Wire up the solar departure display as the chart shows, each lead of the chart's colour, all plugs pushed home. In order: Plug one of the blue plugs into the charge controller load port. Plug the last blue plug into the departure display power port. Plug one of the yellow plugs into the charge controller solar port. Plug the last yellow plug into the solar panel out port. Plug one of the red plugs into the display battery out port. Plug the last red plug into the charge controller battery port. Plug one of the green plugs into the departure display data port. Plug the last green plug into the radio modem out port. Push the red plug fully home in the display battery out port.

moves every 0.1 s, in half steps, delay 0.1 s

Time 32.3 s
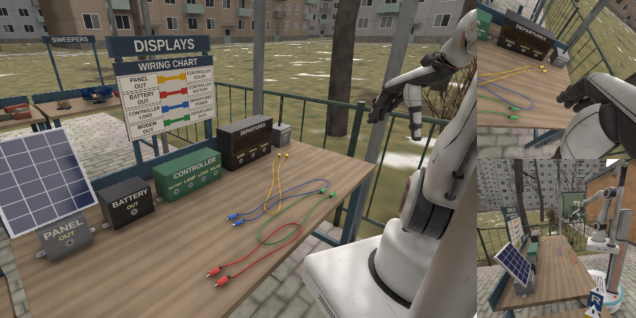C526 R619564435501600501470500595136t521485675i530648677m506649678r482650673l460647646e578482320

hold
Rt510505502i500505498m500501500
Rt552537501i502521490m500513498r500506498l500501499
Rt581580481i505540476m500532493r498517494l496506496
Rt567613452i507547466m500548483r495541479l491515490
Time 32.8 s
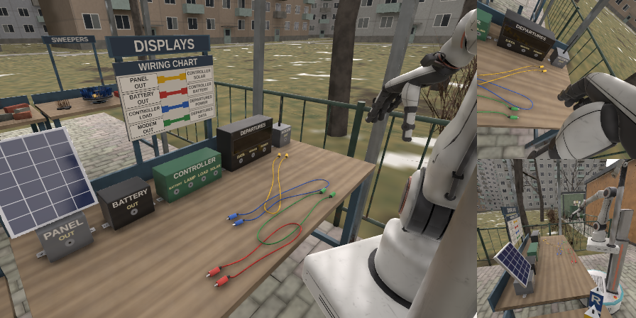C526 R619564435501600501470500595136t543496678i530654675m506654678r482651672l460647646e578482320

Rt509617435i506532474m501549472r494540477l485526478
Rt472581451m501526482r495531476l487522479
Rt474536479i501507492m500513488r498513488l493511488
Rt488508496i499503497m500502498l497505494
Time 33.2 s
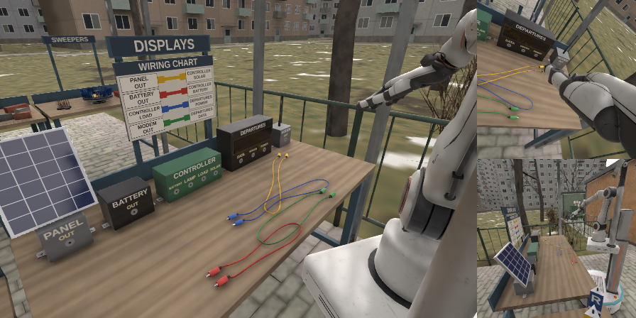C526 R619564435501600501470500595042t589641609i537696647m506712651r475701644l446669629e578482320

Rt497488510i490472521m499466522r501484513l499499500
Rt490468517i487422537m499397525r503428530l503468517
Rt476450514i490389526m502362475r508373499l515411510
Rt459441498i497411505m504400433r509384441l522395466
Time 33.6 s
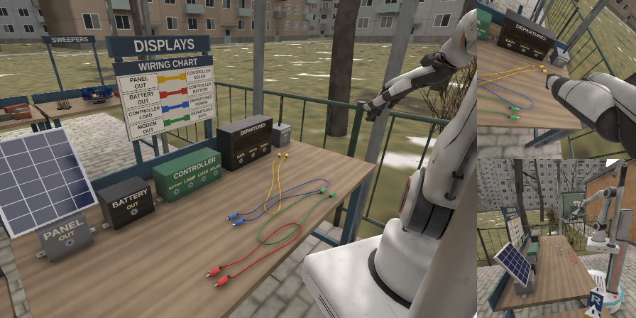C526 R619564435501600500470500595000t575621624i524639680m505632678r478648670l448644644e578482320

Rt463453493m504460443r506439426l516433438
Rt477474491i502484496m501494478
Rt490493492i501493498
Rt497497497i501494498m500500494r500500497l501500495
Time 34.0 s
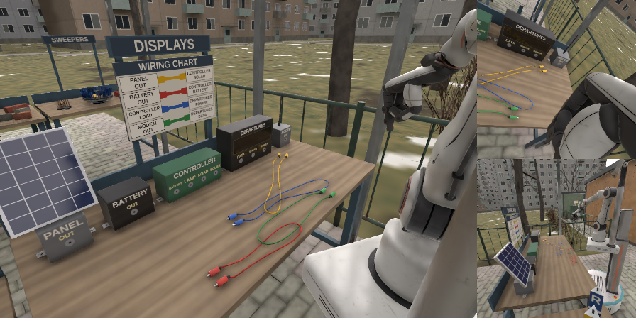C526 R619564435501600501470500595000t534566617i524571678m509562611r486557596l468555588e578482320

R496504510t498497499i500498499l500500498
R488512524502498500500t498497499i500498499
R475526548504496502500i500501500
R463540573506494504500i500499500
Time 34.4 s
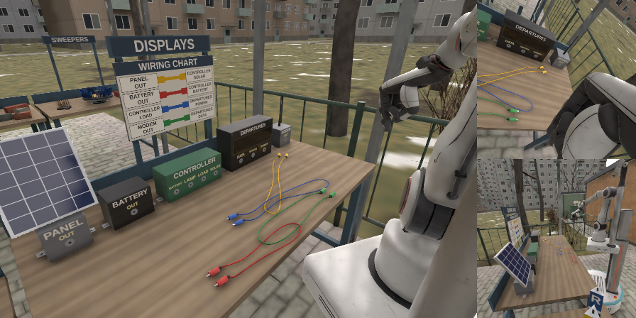C526 R618566438501600501469499595000t531563614i525566676m509562606r486557594l468555585e579481322

R456550593508492504500i500499500
R452554603508492504500i500499500
R450554603510494504500i500502501
R448554605512494504500
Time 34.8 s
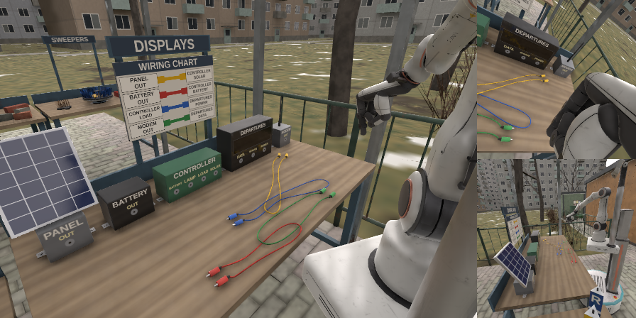C526 R610575456498600504464496593000t530563614i525566676m509562606r486557594l468555585e588479336

R448554603512492506500
R448556605512492506500
R450554603514492504500
R450554603514492504500
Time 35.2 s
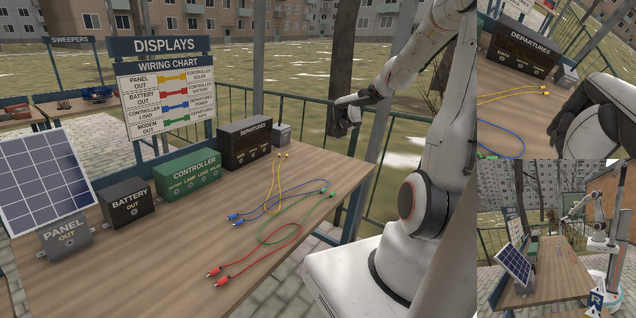C526 R597589482494599509458489590000t530563614i525567677m509562606r486557594l468555585e595482357

R450552603512494506500
R448554605512494506500
R450552603514492506500
R450552605514492506500
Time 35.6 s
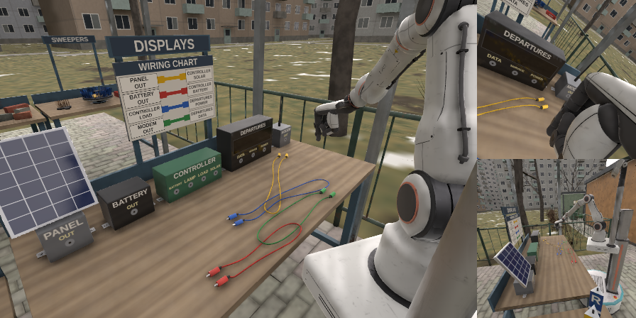C526 R586601505490598515453482587000t530563614i525567677m509562606r486557594l468555585e597490379

R450552605512494506500
R450552603512494506500
R450556599512494504500
R452560589512494504500
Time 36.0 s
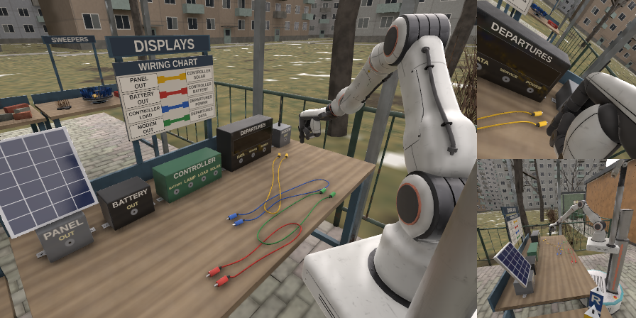C526 R575613528486597520449476583000t530563614i525567677m509562606r486557594l468555585e596505400

R453564573510496504500
R459568555
R465562539506500502500
R474548524
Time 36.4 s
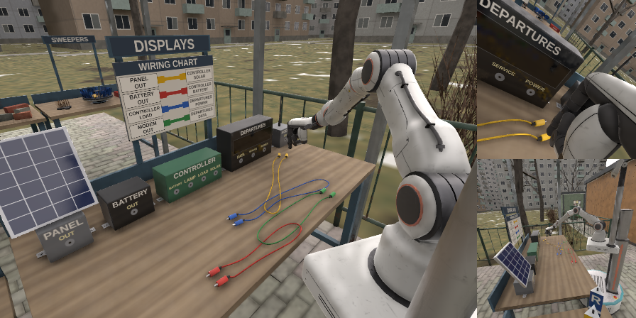C526 R565628543484596522447473580000t530563614i525567677m509562606r486557594l468555585e594522414

R486524514
R494508504
hold
hold
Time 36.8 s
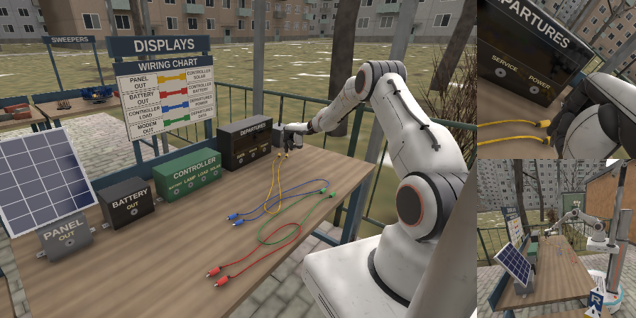C526 R563633545484596523447471580000t530563614i525567677m509562606r486557594l468555585e592529418

hold
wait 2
R500496498
hold
R500496498
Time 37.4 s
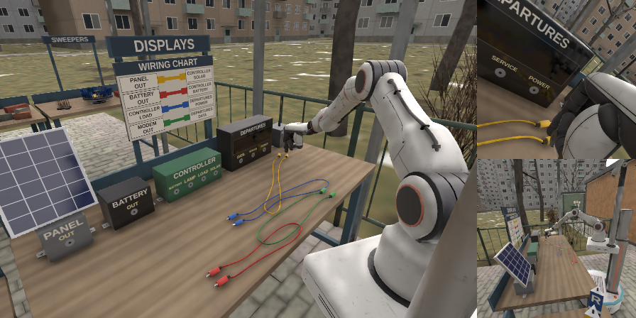C526 R563633546484596524447471580000t530563614i525567677m509562606r486557594l468555585e592529418

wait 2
R492510504
R484524510
R482534508
R490532504502500500500
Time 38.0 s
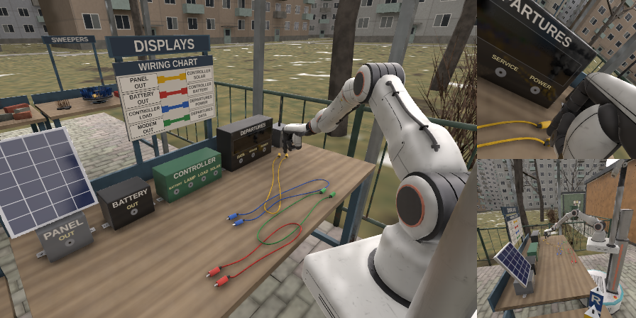C526 R561634546484596524447471580000t530563614i525567677m509562606r486557594l468555585e591532419

R502526498
R512520494
R528510487
R542504481
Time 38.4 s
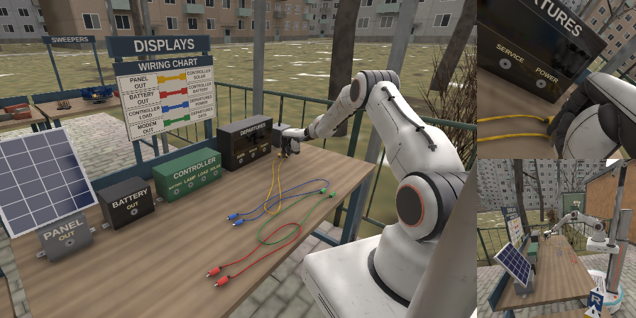C526 R561641547484596524447471579000t530563614i525567677m509562606r486557594l468555585e591535421

R548498479
R544496479i499501500
R546498475
R547500471
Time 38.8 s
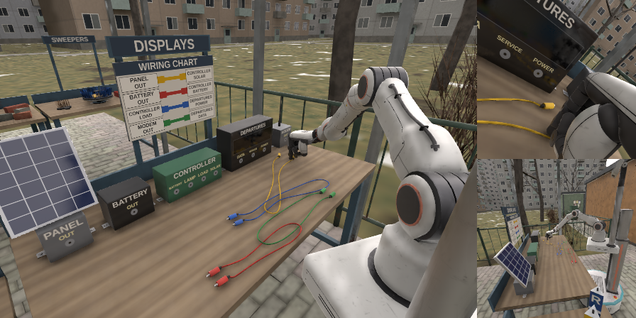C526 R570642543484595525447470579000t530563614i525567676m509562606r486557594l468555585e596533419

R547498469
R547498467
R545498463
R543498463i499504501
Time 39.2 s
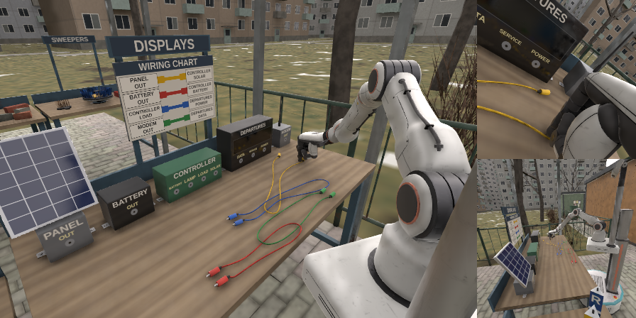C526 R579642538484595525447470579000t530562614i525566676m509562606r486557594l468555585e601528417

R545498461i500503501
R541496463
R531486471
R514470486i499502501
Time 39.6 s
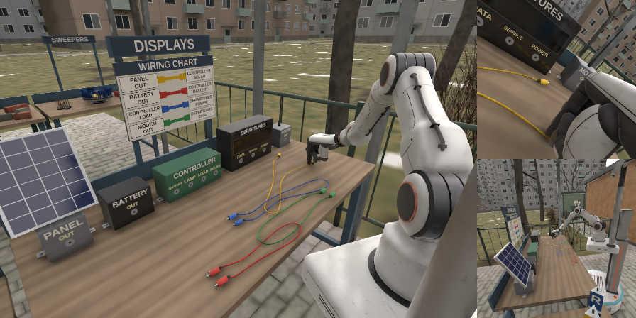C526 R590642529484595525447470579000t530562614i525566676m509562606r486557594l468555585e606524413

R478460508
R443462529
R411476544
R393490552
